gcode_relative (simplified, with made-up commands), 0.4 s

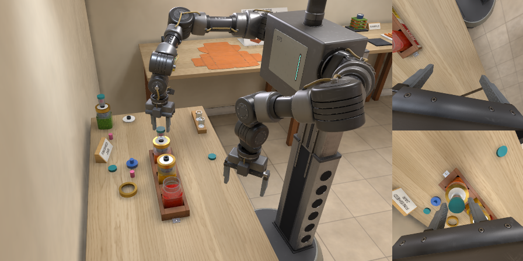R 583 -146 1051, 0 0 -100, -83 56 0, 49. L 429 310 1093, 0 0 -100, -68 73 0, 110. Base. Camera 838 982 1832, -28 -77 -57, -94 33 1

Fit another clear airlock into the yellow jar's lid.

T1 G91 G1 X-5.7 Y-5.8 Z26.1 A0.1 B-0.3 C0.0 S48.5
